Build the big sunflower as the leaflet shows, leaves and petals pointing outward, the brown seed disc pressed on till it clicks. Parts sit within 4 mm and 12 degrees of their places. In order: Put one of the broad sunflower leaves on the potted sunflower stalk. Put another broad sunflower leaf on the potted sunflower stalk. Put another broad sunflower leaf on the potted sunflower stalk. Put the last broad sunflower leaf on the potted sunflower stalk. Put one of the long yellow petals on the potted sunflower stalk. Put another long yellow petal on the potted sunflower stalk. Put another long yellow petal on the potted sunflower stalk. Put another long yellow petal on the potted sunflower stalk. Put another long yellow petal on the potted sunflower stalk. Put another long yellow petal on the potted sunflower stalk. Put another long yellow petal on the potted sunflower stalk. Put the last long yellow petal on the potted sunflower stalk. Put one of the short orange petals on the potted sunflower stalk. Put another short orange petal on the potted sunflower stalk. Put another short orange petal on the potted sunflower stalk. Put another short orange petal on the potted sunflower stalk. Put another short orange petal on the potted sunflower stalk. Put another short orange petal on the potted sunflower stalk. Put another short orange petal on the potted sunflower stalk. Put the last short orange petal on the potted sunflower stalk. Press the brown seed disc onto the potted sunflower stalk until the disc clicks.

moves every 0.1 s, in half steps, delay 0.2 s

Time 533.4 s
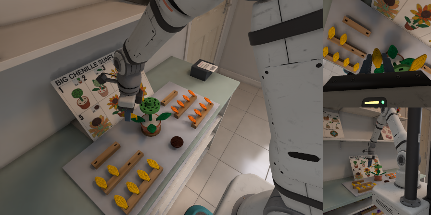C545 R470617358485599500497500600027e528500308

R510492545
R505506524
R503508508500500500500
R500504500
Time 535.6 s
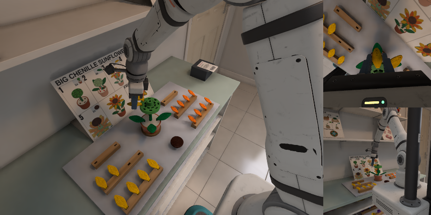C545 R473618370485599498483499599027e529503315

hold
R500498500500500500510
hold
hold
hold
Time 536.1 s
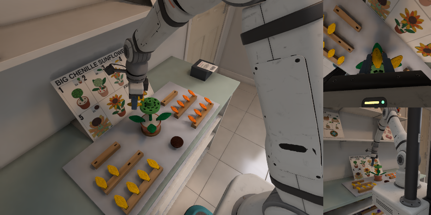C545 R473618370485599498483499599032e529503315

R500496500
R500488500
R500476500
R501466501
R498466493
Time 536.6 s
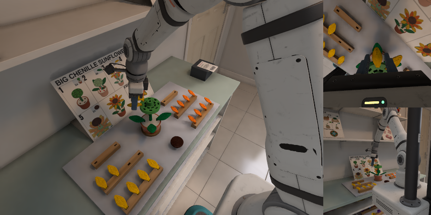C545 R473617370485599498483499599037e529503315

R492478479
R485498455499506499500
R477520431500518497500
R471538414501534496500
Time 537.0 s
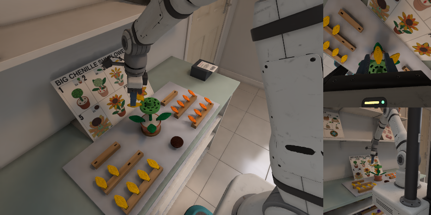C545 R473611369484599498483499599037e531501312

R468550406500546494500
R470558405500556494500
R471562409498560493500
R471564409497560494500
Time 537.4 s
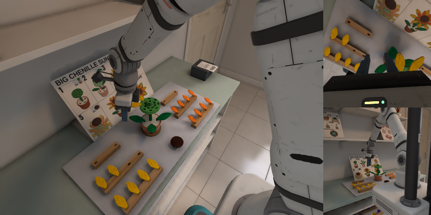C545 R467618352487599502505499600037e527499305

R472568410496558496500
R474572414497552497500
R476572421497536497500
R479566435499520499500
